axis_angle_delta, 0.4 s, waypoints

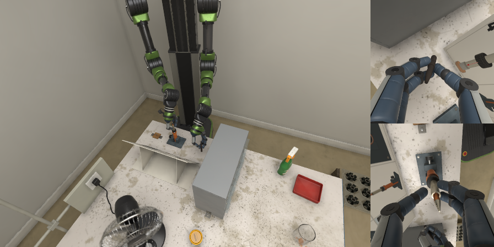R 544 41 956, -7 2 -100, -96 26 7, 16, tips 0 -16 145, 12 17 147, -12 17 147. L 624 237 884, 40 21 -89, 62 -78 9, 0, tips 0 9 146, 12 -11 147, -12 -3 144. Base. Camera 1327 387 1915, -64 -21 -74, -20 97 -10

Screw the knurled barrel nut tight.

right position: 0.0 0.0 -0.1; gripper: 3.6; thumb: 0.0 -1.1 0.0; index: 0.0 1.0 0.0; middle: 0.0 0.9 0.0
left position: 0.0 0.0 0.0; thumb: 0.0 -0.6 -0.2; index: 0.0 1.2 -0.5; middle: 0.0 0.0 0.0
base: 0.0 0.0 0.0
